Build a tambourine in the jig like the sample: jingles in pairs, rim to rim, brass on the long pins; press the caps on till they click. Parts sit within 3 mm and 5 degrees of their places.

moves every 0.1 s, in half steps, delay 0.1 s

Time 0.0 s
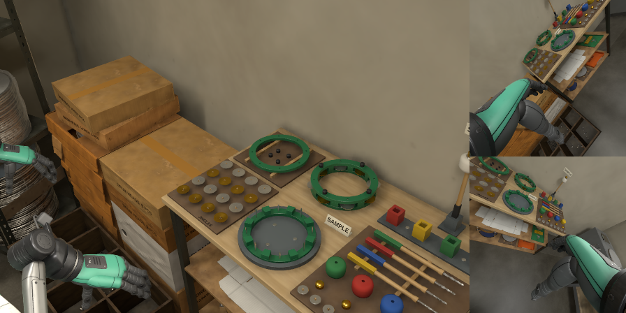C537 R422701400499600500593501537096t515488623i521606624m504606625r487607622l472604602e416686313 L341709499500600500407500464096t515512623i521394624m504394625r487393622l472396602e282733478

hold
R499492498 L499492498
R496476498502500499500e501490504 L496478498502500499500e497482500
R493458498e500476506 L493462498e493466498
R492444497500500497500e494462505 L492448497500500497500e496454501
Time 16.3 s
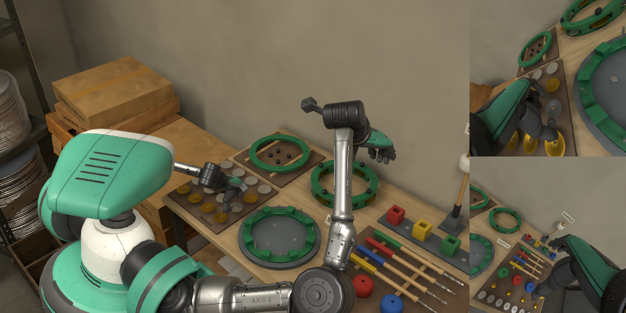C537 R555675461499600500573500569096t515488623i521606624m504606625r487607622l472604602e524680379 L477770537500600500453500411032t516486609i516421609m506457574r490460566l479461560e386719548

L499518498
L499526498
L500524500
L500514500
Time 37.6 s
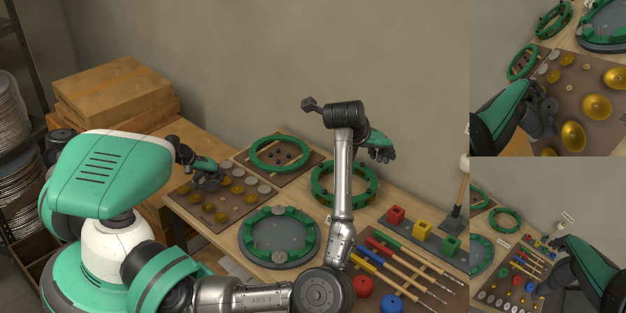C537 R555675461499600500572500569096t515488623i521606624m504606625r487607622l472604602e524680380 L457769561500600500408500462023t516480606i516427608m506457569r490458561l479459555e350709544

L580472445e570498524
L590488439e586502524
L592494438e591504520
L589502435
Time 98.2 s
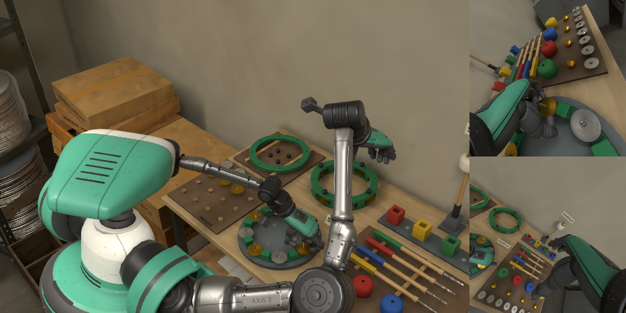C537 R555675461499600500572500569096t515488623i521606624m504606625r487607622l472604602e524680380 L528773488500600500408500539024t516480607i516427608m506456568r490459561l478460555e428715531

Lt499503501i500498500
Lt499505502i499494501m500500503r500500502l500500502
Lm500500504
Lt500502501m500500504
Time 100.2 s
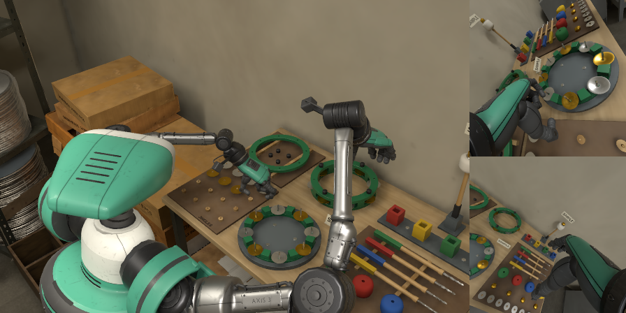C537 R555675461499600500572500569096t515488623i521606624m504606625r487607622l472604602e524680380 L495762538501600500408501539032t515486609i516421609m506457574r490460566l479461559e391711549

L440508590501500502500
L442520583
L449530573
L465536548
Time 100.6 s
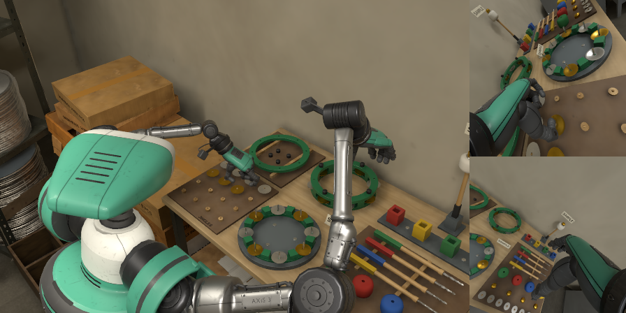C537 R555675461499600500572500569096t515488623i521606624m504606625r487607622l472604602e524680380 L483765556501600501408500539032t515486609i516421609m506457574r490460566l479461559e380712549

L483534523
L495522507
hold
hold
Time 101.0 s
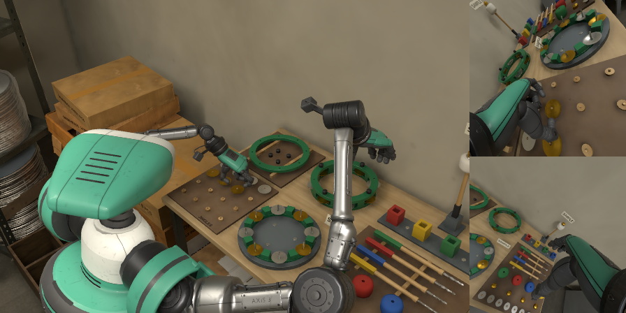C537 R555675461499600500573500569096t515488623i521606624m504606625r487607622l472604602e524680380 L479770561501600500408500539032t515486609i516421609m506457574r490460566l479461559e378714549

hold
L500510500
L500520500
L500526500
L500524500
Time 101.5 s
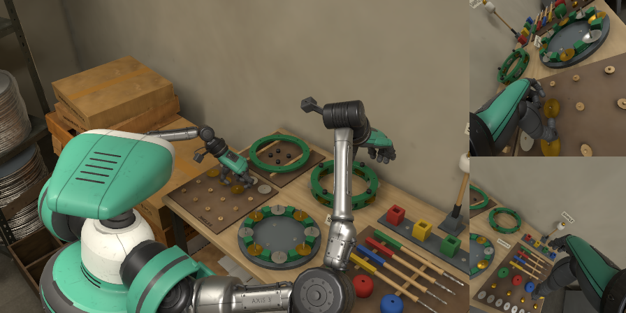C537 R555675461499600500572500569096t515488623i521606624m504606625r487607622l472604602e524680380 L479772561500600500408500539032t515486609i516421609m506457574r490460566l479461559e378715549

hold
L499506498
hold
hold
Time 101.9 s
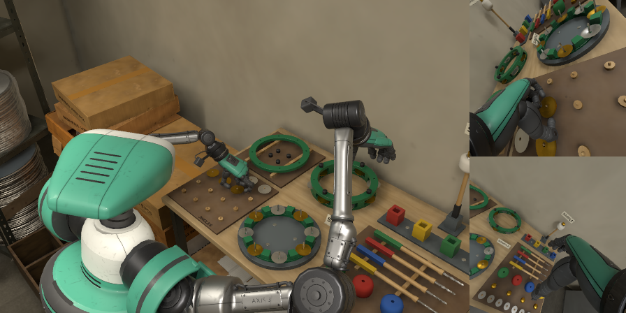C537 R555675461499600500572500569096t515488623i521606624m504606625r487607622l472604602e524680380 L479776561500600501408500539032t515486609i516421609m506457574r490460566l479461559e379717549

L500498500t501497498i501503499
Lt501492498i501505499
Lt501492498
Lt500496499i500505499
Li500505500
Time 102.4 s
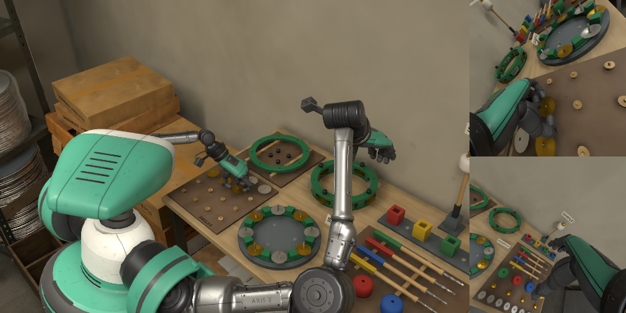C537 R555675461499600500572500569096t515488623i521606624m504606625r487607622l472604602e524680380 L479776561501600501408500539023t516479607i516425608m506457574r490460566l479461559e379717549

Lt500501500i500502499m500500499
Lm500500497r500500498l500500498
Lt500498499i500502499r500500497
Lt500497499m500500497l500500497
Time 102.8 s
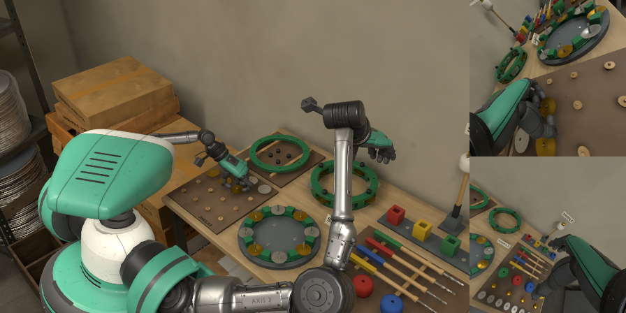C537 R555675461499600500572500569096t515488623i521606624m504606625r487607622l472604602e524680380 L479776561501600501408500539024t516480607i517427607m506456572r490460565l479460558e379716549

Lm500500497r500500498
Lr500499498
Lm500500498l500499499
hold
hold
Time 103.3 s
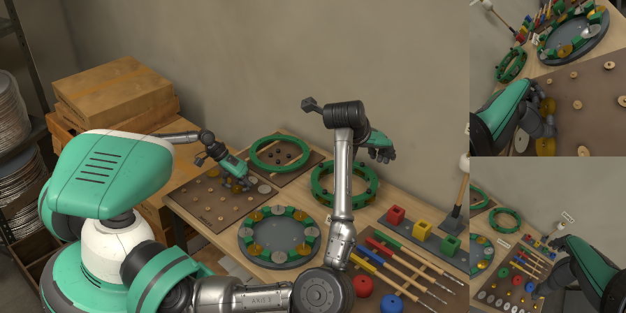C537 R555675461499600500572500569096t515488623i521606624m504606625r487607622l472604602e524680380 L479776561501600501408500539023t516480606i516426607m506456568r491459561l479460555e379716549

L500498500
L500494500
L500482500
L500470497
L505452485i500503500e501476504
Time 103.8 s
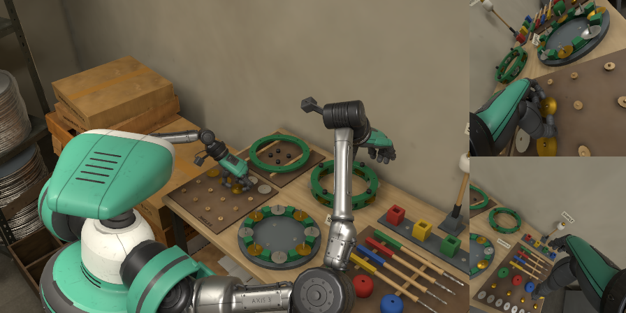C537 R555675461499600500573500569096t515488623i521606624m504606625r487607622l472604602e524680380 L479774561501600501408500539023t516479606i516427607m506456568r491459561l479459555e378716549

L514440467
L526446441
L533466419
L540484405
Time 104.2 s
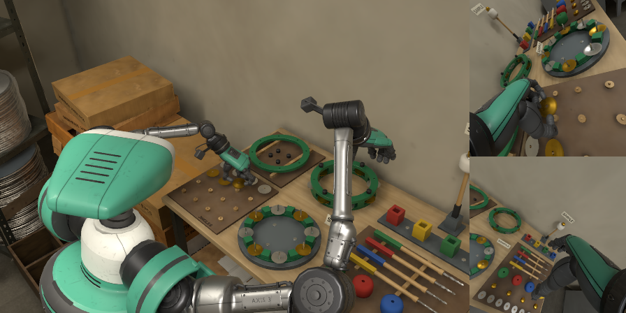C537 R555675461499600500572500569096t515488623i521606624m504606625r487607622l472604602e524680380 L482764554500600501408500539023t516479606i516427608m506456568r491459561l479459555e379712549

L542496404
L540502408e536494499
L534504416e533494498
L523508438e527498498
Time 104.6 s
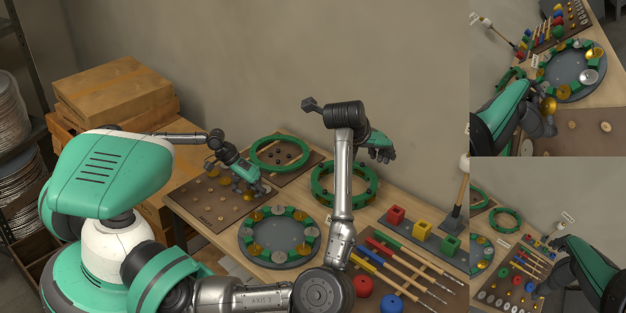C537 R555675461499600500573501569096t515488623i521606624m504606625r487607622l472604602e524680380 L490763535500600501408500539023t516479606i516427608m506456568r491459561l479459555e385711549

L514512461
L507506484
L502502493
hold
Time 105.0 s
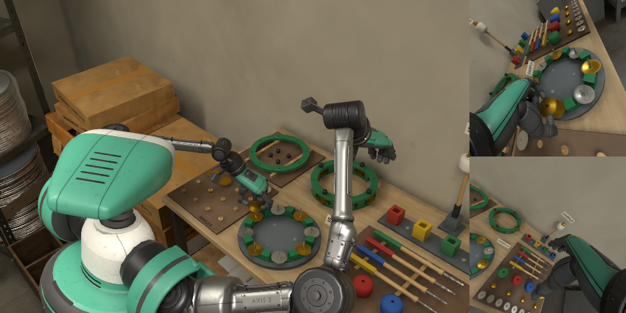C537 R555675461499600500573501569096t515488623i521606624m504606625r487607622l472604602e524680380 L494764526500600501408500539022t516479606i516427608m506456568r491459561l479459555e389711549

hold
L500504500486500499500
L500508500474500501500
L500514500479500500500
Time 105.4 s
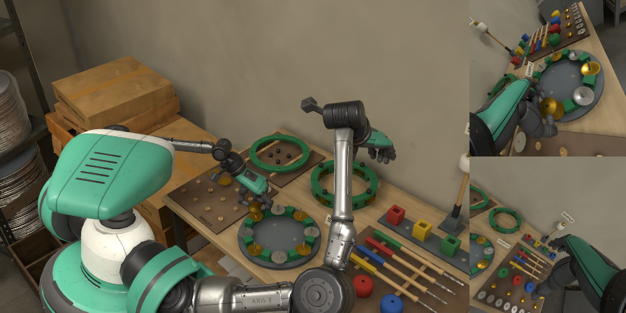C537 R555675461499600500572500569096t515488623i521606624m504606625r487607622l472604602e524680380 L494764525500600497408501539022t516479606i516427608m506456568r491459561l479459555e389712549

L502518499492500499500
L500522500
L499524498
L499526498
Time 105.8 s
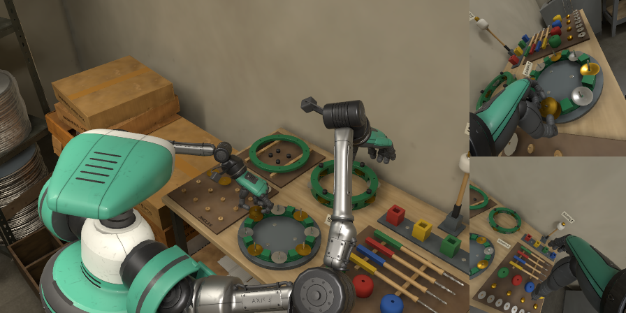C537 R555675461499600500572500569096t515488623i521606624m504606625r487607622l472604602e524680380 L494769525500599488408505538022t516479606i516427608m506456568r491459561l479459555e389715548

L500524500
L498516501
hold
hold
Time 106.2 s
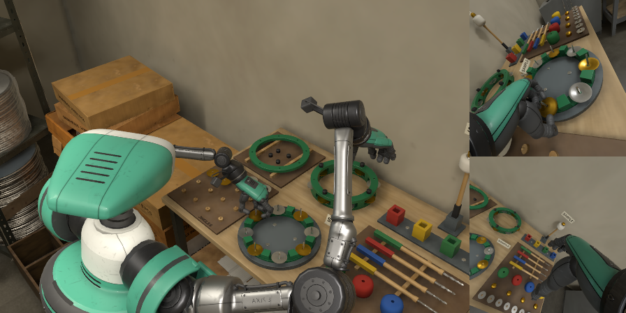C537 R555675461499600500572500569096t515488623i521606624m504606625r487607622l472604602e524680380 L494773525500599488408505538022t516479606i516427608m506456568r491459561l479459555e389717548

L500498500
hold
Lt500500501i500501499m500500501r499500501l500501501
Lt500504501i500497500m500500504r499500502l500501503
Lt499506502i499494501m500500506r500501505l501502503
Li499493501r500501503l501501503
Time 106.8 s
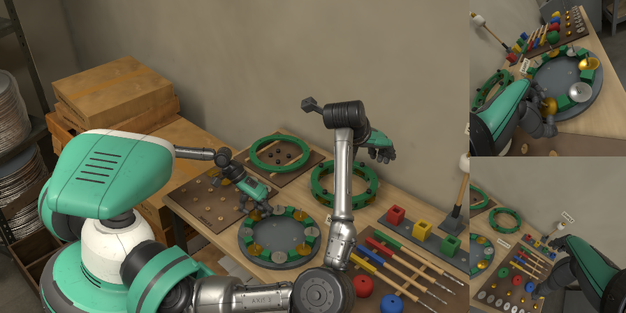C537 R555675461499600500572500569096t515488623i521606624m504606625r487607622l472604602e524680380 L494773525500599488408505538023t516480607i516427608m506457570r490459562l478460556e389717548

Li499496501r500500502
Lr500500501
Lt500501500
L500496500
L500480500
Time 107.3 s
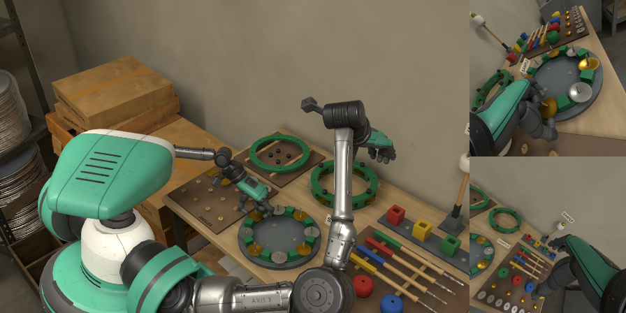C537 R555675461499600500572500569096t515488623i521606624m504606625r487607622l472604602e524680380 L494773525500599488408505538032t515485608i515420609m506456574r490460566l479461559e389717548

L501460504501496502500
L505450522501482502500e497468505
L511450543504470502500
L514466559505462503500
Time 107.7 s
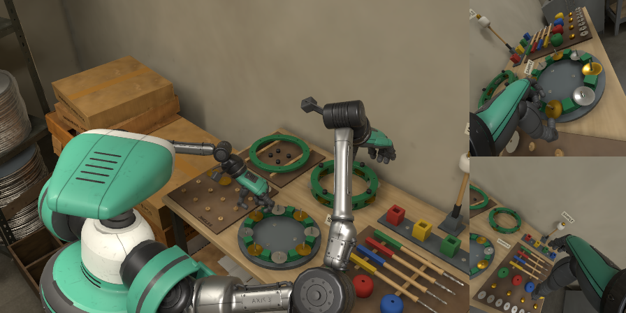C537 R555675461499600500573500569096t515488623i521606624m504606625r487607622l472604602e524680380 L494766527500599489406504534032t516486608i515420609m506456574r490460566l479461559e389714549

L515482564507460502500
L515494566507460502500
L516498565507462502500
L515504564507462502500
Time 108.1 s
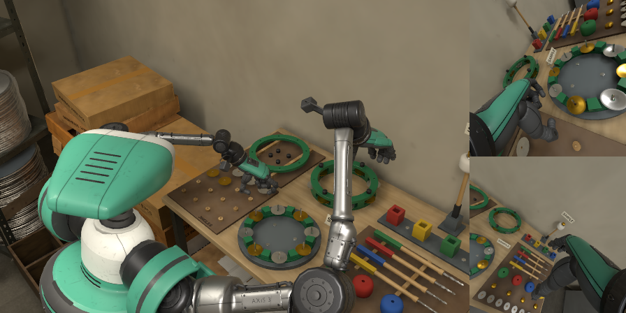C537 R555675461499600500572500569096t515488623i521606624m504606625r487607622l472604602e524680380 L498762540501600493400502507032t516486608i515420609m506456574r490460566l479461559e389709549

L515506564507460502500
L515516564507460502500
L514528559507462502500e523498496
L509536542506470500500e520502496
